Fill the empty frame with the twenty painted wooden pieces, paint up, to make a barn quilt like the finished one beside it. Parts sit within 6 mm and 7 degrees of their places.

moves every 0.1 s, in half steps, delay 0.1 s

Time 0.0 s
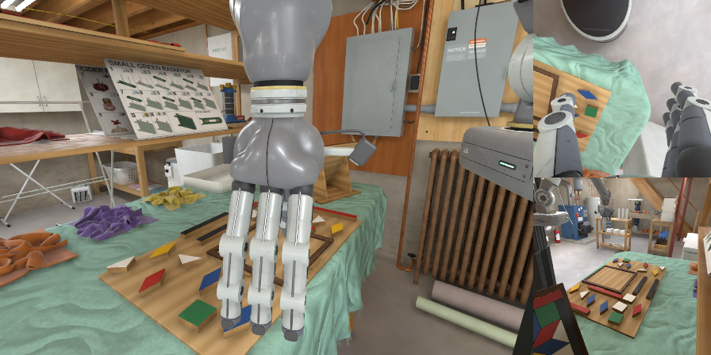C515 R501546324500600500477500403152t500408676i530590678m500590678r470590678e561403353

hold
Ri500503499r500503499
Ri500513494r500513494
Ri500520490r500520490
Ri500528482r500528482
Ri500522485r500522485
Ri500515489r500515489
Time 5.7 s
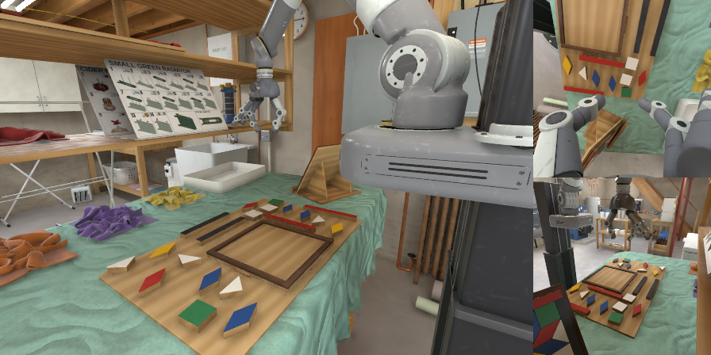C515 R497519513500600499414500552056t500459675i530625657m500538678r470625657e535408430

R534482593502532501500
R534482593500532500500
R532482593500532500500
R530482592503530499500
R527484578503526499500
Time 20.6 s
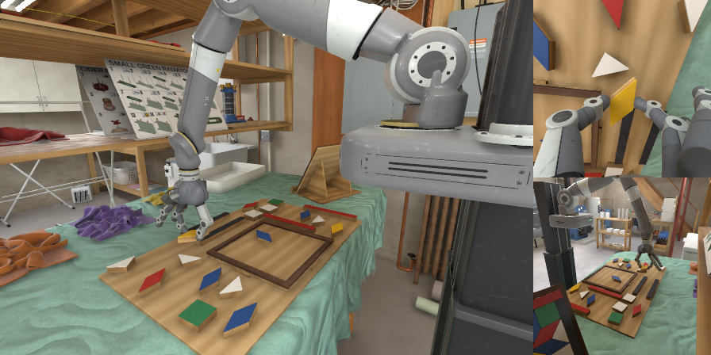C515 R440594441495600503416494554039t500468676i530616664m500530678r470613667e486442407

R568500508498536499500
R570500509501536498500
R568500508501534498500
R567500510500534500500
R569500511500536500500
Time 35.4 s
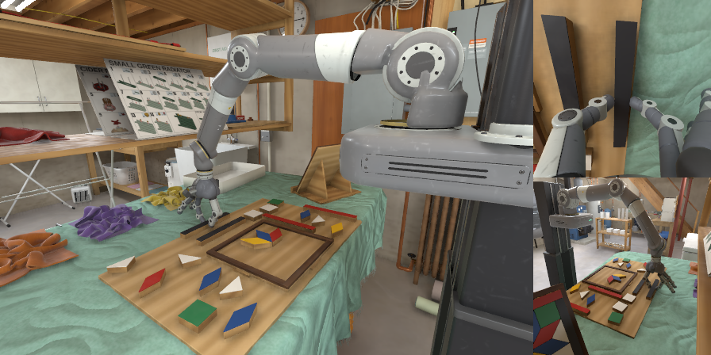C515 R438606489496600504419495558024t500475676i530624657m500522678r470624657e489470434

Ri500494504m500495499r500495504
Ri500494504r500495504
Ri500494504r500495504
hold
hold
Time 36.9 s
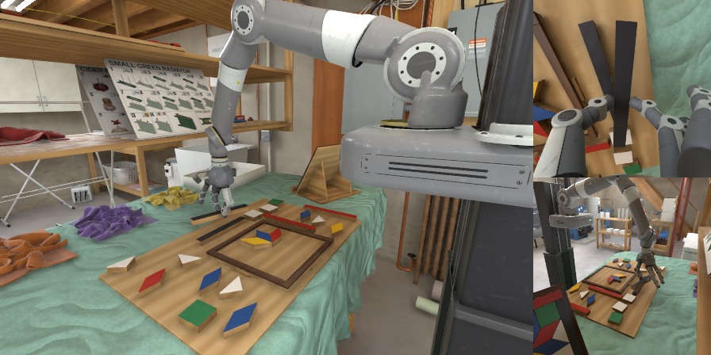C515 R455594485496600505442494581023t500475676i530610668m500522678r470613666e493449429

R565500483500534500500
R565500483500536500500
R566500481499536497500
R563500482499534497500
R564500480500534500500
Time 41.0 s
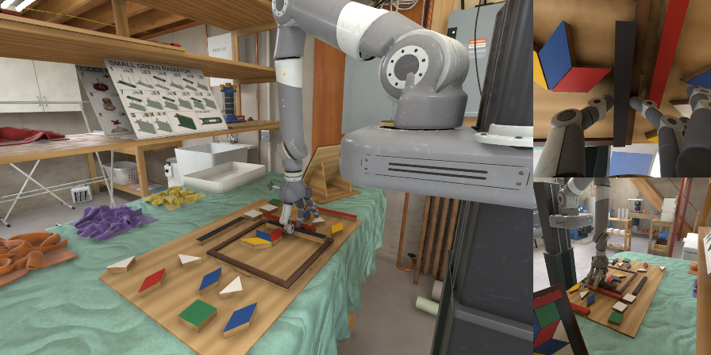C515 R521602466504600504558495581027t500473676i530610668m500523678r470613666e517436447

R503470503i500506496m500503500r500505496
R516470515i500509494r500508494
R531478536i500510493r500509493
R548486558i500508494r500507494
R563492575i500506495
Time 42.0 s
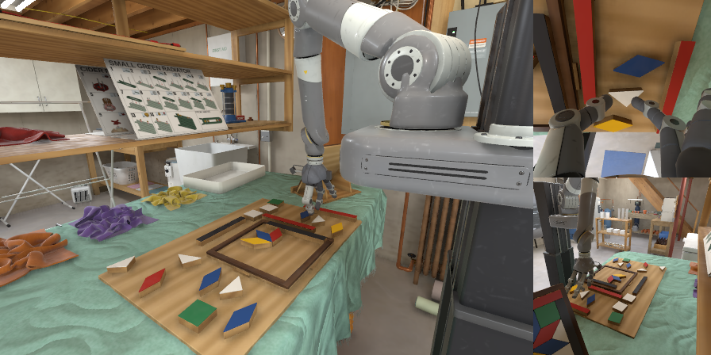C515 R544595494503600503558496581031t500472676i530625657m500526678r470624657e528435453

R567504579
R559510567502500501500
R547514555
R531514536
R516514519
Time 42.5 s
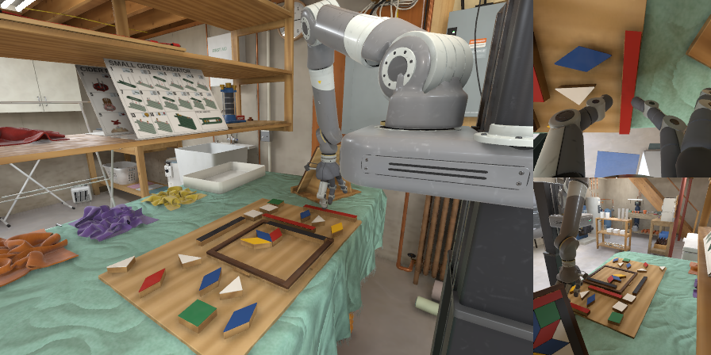C515 R560598513503600504558495582031t500472676i530624658m500526678r470625657e538443463

R505514509
R501512503
hold
hold
hold
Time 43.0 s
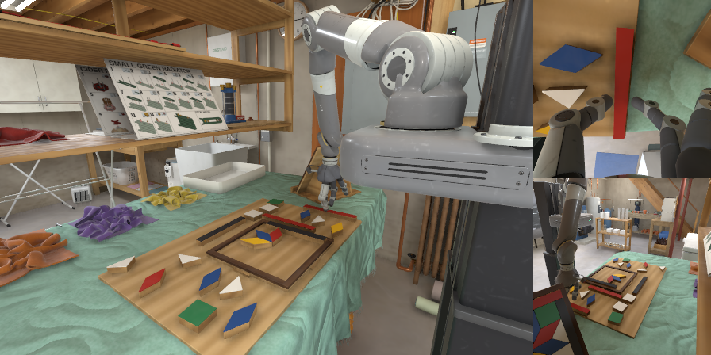C515 R562600515503600504558495582031t500472676i530624658m500526678r470625657e539447465

R500516500
R500530500t500504500m500495500
R500528500t500505500m500494500
R499518502
R500510500t500505500m500494500
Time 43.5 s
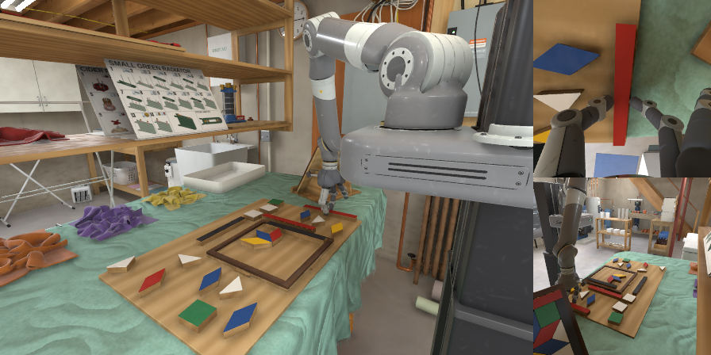C515 R562606515503600504558495582024t500475676i530624658m500522679r470625657e540451467

Rt500502499m500495498r500499501
Ri500497503m500494497r500494505
Ri500495504r500493506
Ri500494505m500495498r500492506
Rm500496499r500493506
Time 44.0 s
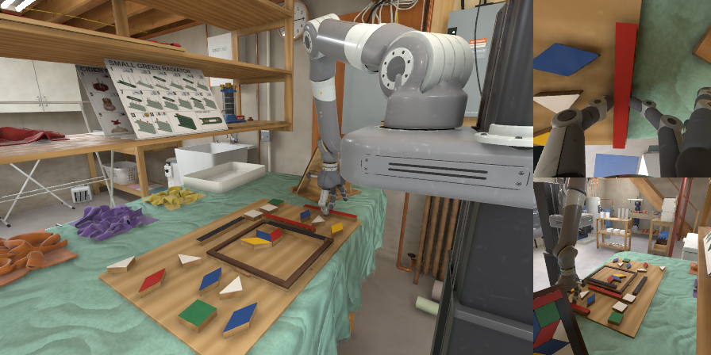C515 R562606515503600504558495582023t500475676i530620661m500521678r470619661e540451467

Rt500503499i500495504r500494505
hold
Ri500496503r500501499
hold
R500496500
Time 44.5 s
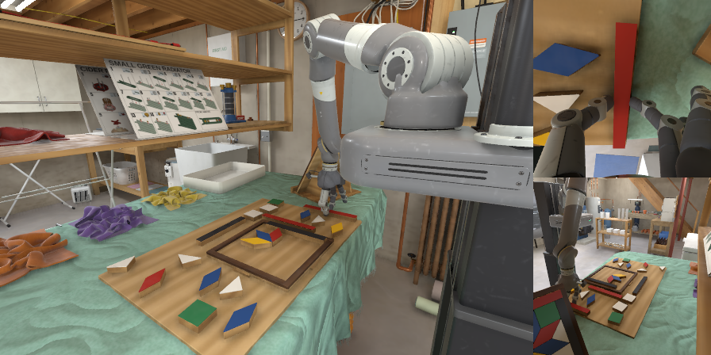C515 R562606515503600504558495582024t500475675i530615665m500522678r470614666e540451467

R500478500i500498501r500499501e487486490
R497458497e483470482
R483450489500494500500e487458478
R473452482500484500500i500498501r500501499
R453466472500474500500
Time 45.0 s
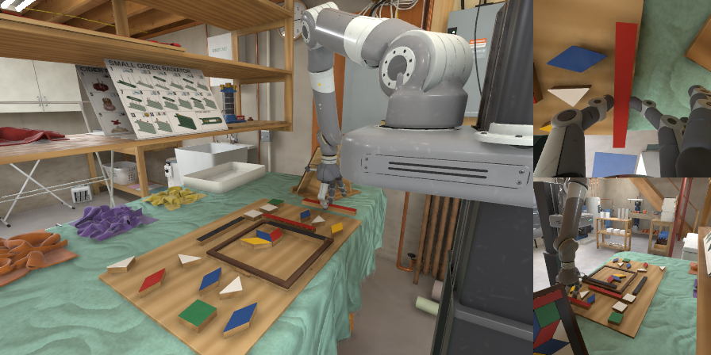C515 R559598513503600505555494584024t500475675i530612667m500522678r470614666e538445464

R440480463498468499500
R435492459498464499500
R435498459500464500500
R436500461500464500500
R434500460498466499500
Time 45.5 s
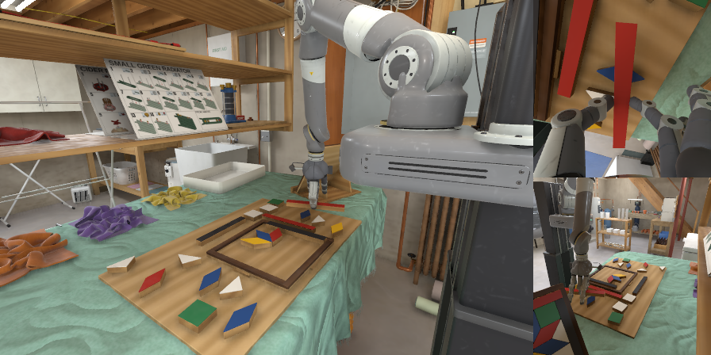C515 R543594503501600506525494597024t500475675i530610668m500522678r470612667e533436457

R435500459498466499500
R433498458499464502500
R437498459499464502500
R436500461500466500500
R434500460500466500500
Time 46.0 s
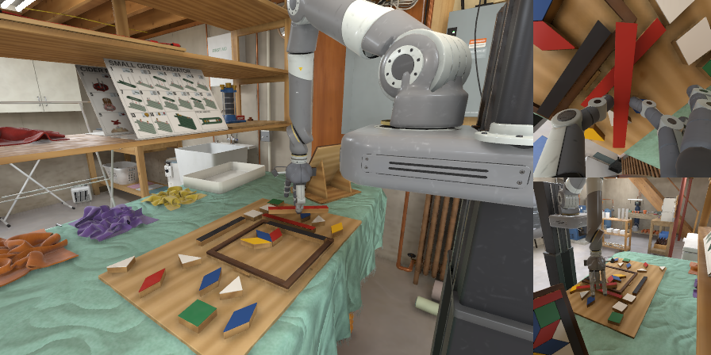C515 R525594492499600505491495599024t500475675i530610668m500522678r470612667e527433452

R435500459500464500500
R437500459500464500500
R435500459497466501500
R434500460497466501500
R434500460500464500500
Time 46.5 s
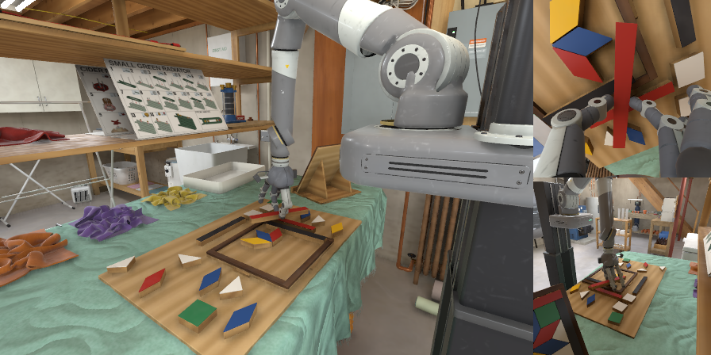C515 R506594480498600504458495591024t500475675i530610668m500522678r470612667e519432445

R437500459500464500500
R437498459500466500500
R434500460500466500500
R436502461500466500500
R445504465499470502500
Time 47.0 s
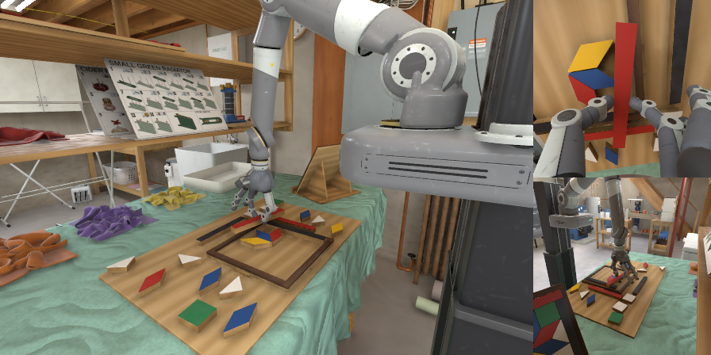C515 R488594469497600503430495571024t500475675i530610668m500522678r470612667e510432437

R456504471499476502500
R470504484500484500500
R482506491500490500500
R493508495
R500510500
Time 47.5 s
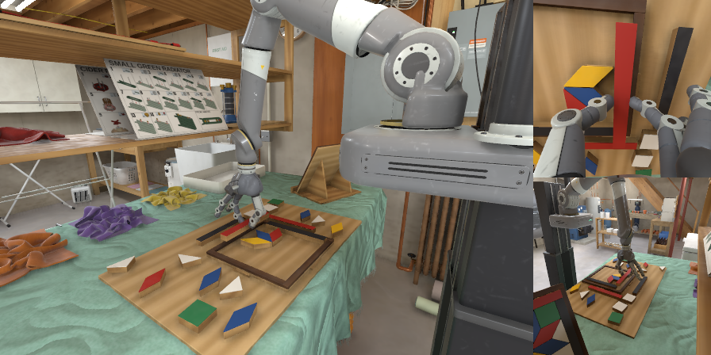C515 R479596463496600503418495558024t500475675i530610668m500522678r470612667e504434433

R500508500
R500506500
hold
R500500500
R500500500
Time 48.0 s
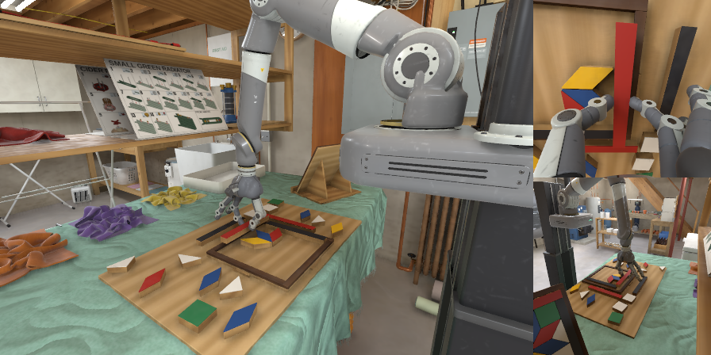C515 R479597463496600502419495558024t500475675i530610668m500522678r470612667e504436434

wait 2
R500502500
R500508500503498499500
R500518500
R500522500500500500500
R500520500
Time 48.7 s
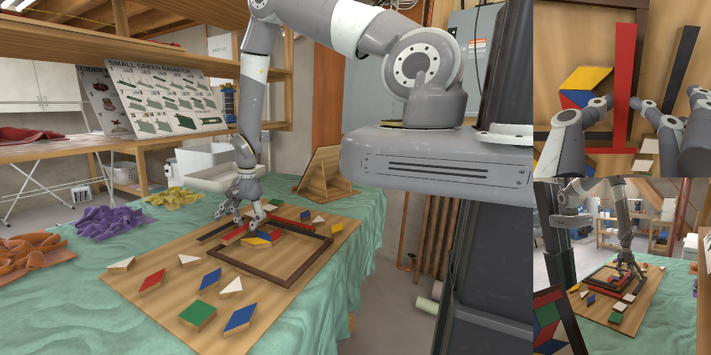C515 R479600463496600503418495557024t500475675i530610668m500522678r470612667e503439435

R499514502
R501508503
hold
hold
hold
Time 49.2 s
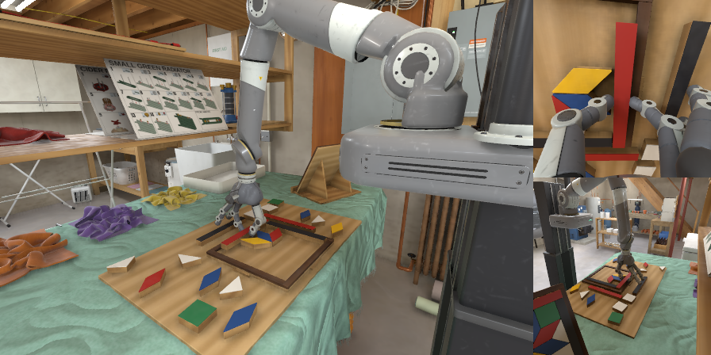C515 R479603464496600503418495557024t500475675i530610668m500522678r470612667e502441436

Rt500501500m500498500r500502498
R500498500t500499500m500499500r500501500
R500496500t500498500m500501500r500501500
R500492500t500498500m500502500
R500480500
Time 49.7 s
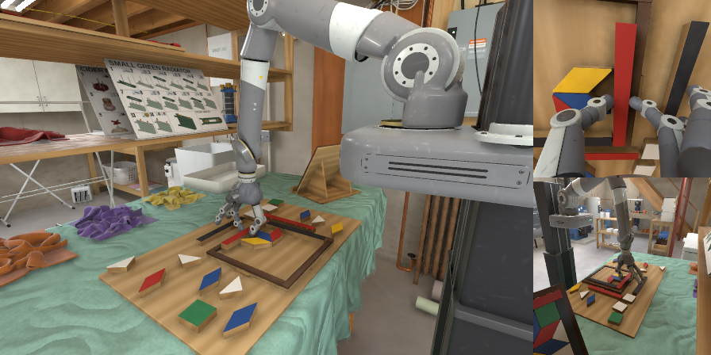C515 R479602464496600503418495557026t500473676i530610668m500523678r470613667e502440436

R497470501t500499500i500506496m500504500r500505496
R481470510500502500500t500499500i500510493r500507495
R461478521t500499500i500511492r500506495
R436488535i500509493r500505495e471520480
R422498544r500507494
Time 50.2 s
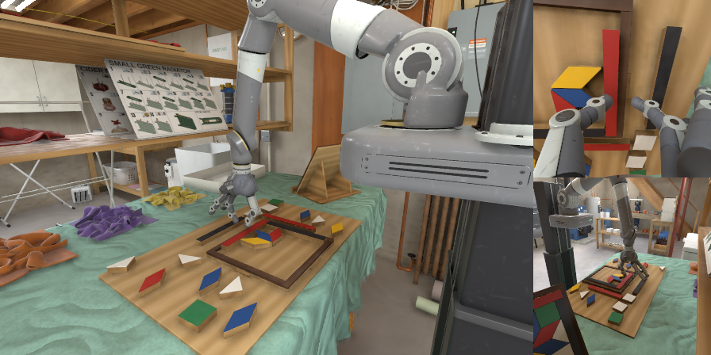C515 R470596469496600503419495558031t500472676i530621660m500526678r470617663e500438431

R425506541i500503497r500507494
R441512534
R462514524i500501499
R478516513
R490514504
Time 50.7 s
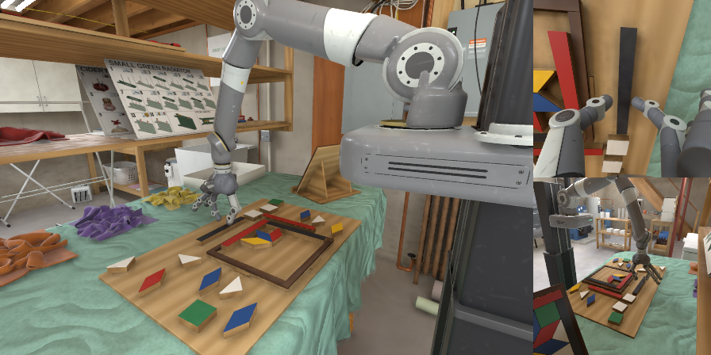C515 R457598477496600503419495558031t500472676i530624657m500526678r470624657e495447431

R497512501
hold
hold
hold
R500516500
R500530500t500504500m500495500
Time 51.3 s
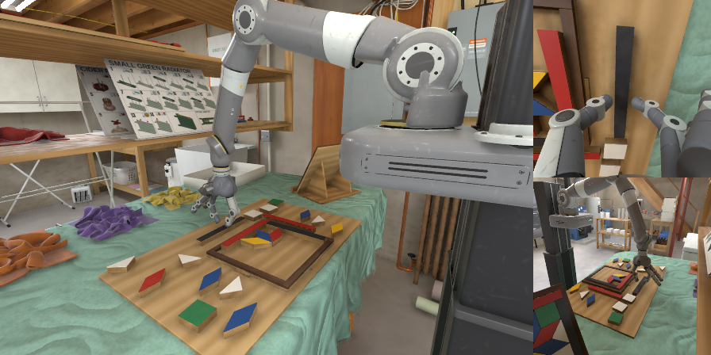C515 R456600477496600503419495558031t500472676i530625657m500526678r470624657e494450431

R500530500t500505500m500494500
R500518500
R501508498t500505500m500494500
R500504500t500501499i500499501m500495498r500499501
R500502500t500502499i500494505m500494498r500494505
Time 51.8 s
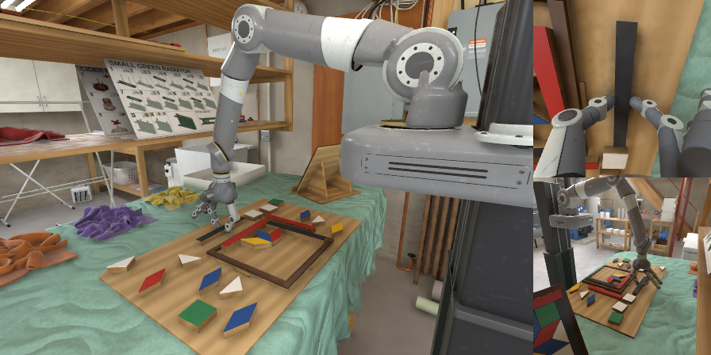C515 R456606477496600503419495558024t500475676i530625657m500523679r470624657e493454433

Ri500493506r500493506
Ri500493506r500492506
Ri500493505r500493505
Rr500494504
Rr500495503
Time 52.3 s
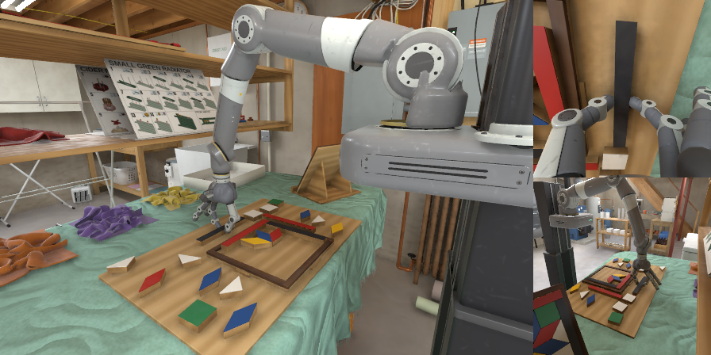C515 R456606477496600503419495558023t500475676i530615665m500522678r470615665e493455433

Ri500497502
hold
R500496500
R500478500
R501458498
R506450491500492500500
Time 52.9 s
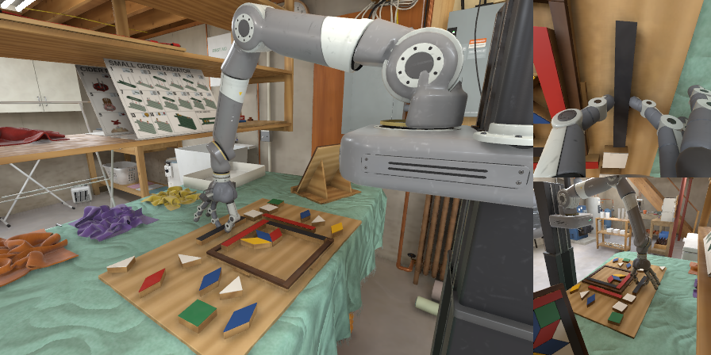C515 R456605477496600503419495558023t500475676i530611667m500522678r470611667e493453432

R509452482500484500500
R515466469500474500500
R518480460498468499500
R522490457498464499500
R521498459500464500500
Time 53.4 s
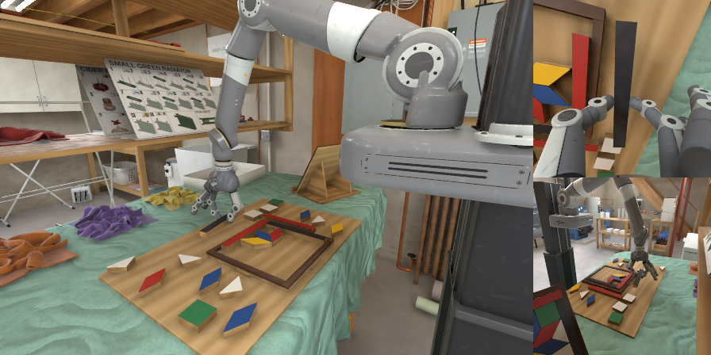C515 R459594469495600502408494539023t500475676i530611667m500522678r470611667e499440430

R521500459500466500500
R519500458498466499500
R522500457498464499500
R522500457501464498500
R519498458500466500500
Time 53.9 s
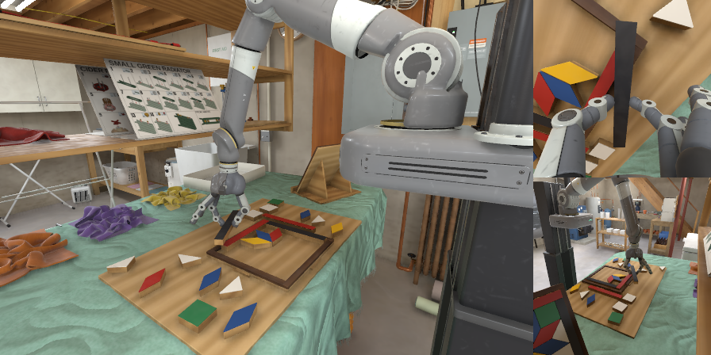C515 R465594458494600500401494508023t500475676i530611667m500522678r470611667e502436431

R520500456498466499500
R524500458498464499500
R521500459500464500500
R519500458500466500500
R520500456500466500500
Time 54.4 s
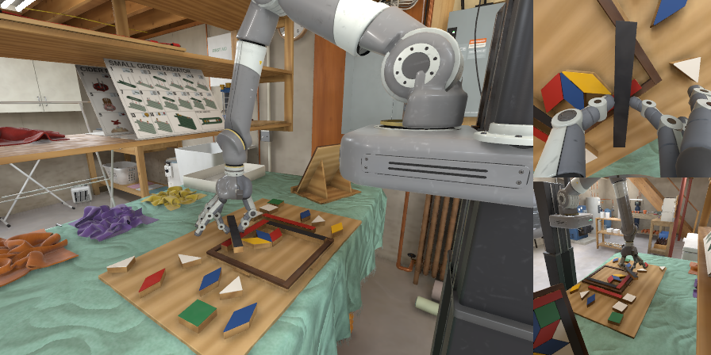C515 R471594445495600498405494471023t500475676i530611667m500522678r470611667e504432430

R521500459500466500500
R522500457500464500500
R522498457500464500500
R522498457498466499500
R519500458498466499500
